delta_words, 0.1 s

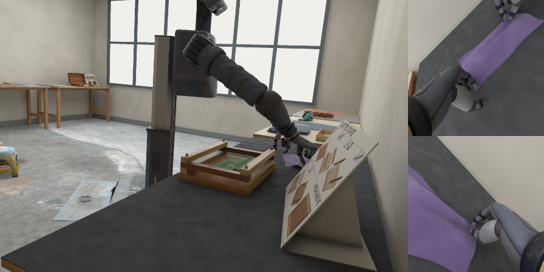R 488 340 1292, 13 99 -4, 97 -14 -18, 0, tips 15 38 123, 20 53 124, 7 45 63, -10 43 56, -22 41 51. L 434 343 1540, -13 99 5, -90 -14 42, 19, tips 15 -21 124, 16 -67 124, 6 -44 74, -10 -41 66, -22 -39 60. Base. Camera 1160, 1 19 98, 100 -8 0

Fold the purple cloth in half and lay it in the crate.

R right 1t502515494i500486494m500500500r500500500l500500500 L right 12 down 2 away 2 tipaway 0 open 5t500500500i499491501m500500500r500500500l500500499 B500500500
